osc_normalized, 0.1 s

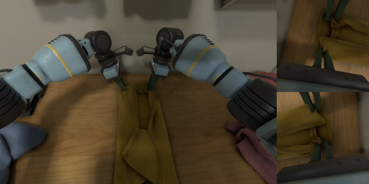R 651 -53 19, -9 26 -96, 99 8 -7, 13. L 645 66 19, -4 -33 -94, -100 -7 7, 9. Base. Head 0 45. Camera 227 0 404, 71 0 -71, 0 -100 0

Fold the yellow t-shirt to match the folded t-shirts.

[-0.015, -0.007, 0.001, 0.001, 0.005, -0.001, 0.86, -0.007, 0.000, -0.001, 0.000, 0.000, 0.000, 0.89, 0.000, 0.000, 0.000, 0.000, 0.000]
